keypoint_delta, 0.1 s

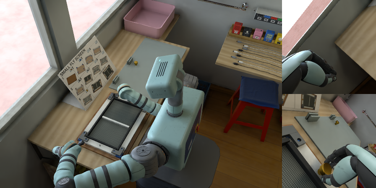R -78 1327 1133, 0 100 0, 28 0 96, 21, tips 5 23 104, 18 58 105, 2 57 105. L -413 1258 681, -8 100 4, 90 9 -42, 0, tips 12 -35 104, 18 -42 105, 4 -41 105. Base. Camera 1384, 0 75 66, 100 0 0

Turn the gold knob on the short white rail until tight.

R500500501499501495501501503t500499499i500502500m500502500 L500500500t501496499i500503499m500501500 B500500500
